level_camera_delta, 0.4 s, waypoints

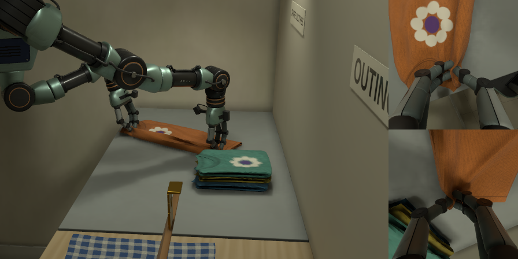R 85 596 1556, 6 99 9, 50 -11 86, 0, tips 0 -9 145, 12 6 146, -12 6 146. L -219 594 1739, 33 94 -4, -50 14 -85, 0, tips 0 8 146, 12 -7 147, -12 -9 146. Base. Camera 628, 1 33 95, 100 -2 0

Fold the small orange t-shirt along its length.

R507481513507500496500t500523486i500481490m500482490 L508482513501501495500t500474484i500522488m500518491 B500500500
